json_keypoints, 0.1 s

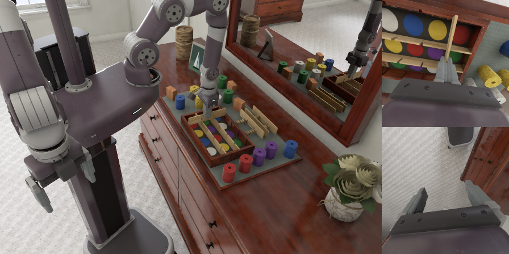R 319 -262 361, 0 0 -100, 0 100 0, 94. L 173 435 84, 0 0 -100, -91 42 0, 3. Base. Camera 761 -384 877, -48 58 -65, 76 65 2
{"right": {"points": [319.0, -262.2, 480.9, 318.8, -319.3, 360.9, 318.8, -205.3, 360.8]}, "left": {"points": [171.9, 434.6, 204.1, 162.2, 439.4, 84.1, 182.9, 429.9, 84.2]}, "base": [0.0, 0.0, 0.000]}

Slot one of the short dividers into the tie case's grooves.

{"right": {"points": [319.1, -262.4, 480.8, 319.0, -319.4, 360.8, 319.0, -205.4, 360.8]}, "left": {"points": [171.9, 434.9, 204.3, 163.0, 439.6, 84.3, 181.1, 431.2, 84.3]}}
